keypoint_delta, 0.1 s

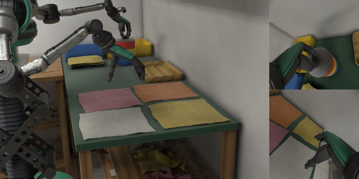R -48 363 1254, 0 100 0, 98 0 21, 96, tips 15 -12 123, 21 106 124, 4 106 125, -13 107 122, -28 104 102. L -72 363 2147, 2 100 -1, -67 0 -75, 16, tips 15 -31 124, 24 -62 125, 6 -63 125, -10 -43 56, -22 -42 51. Base. Camera 533, -1 31 95, 100 4 0

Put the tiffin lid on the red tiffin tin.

R500500500 L500500500497501496503501503t500501500i500498500m500498500r500500500l500500500 B500500500
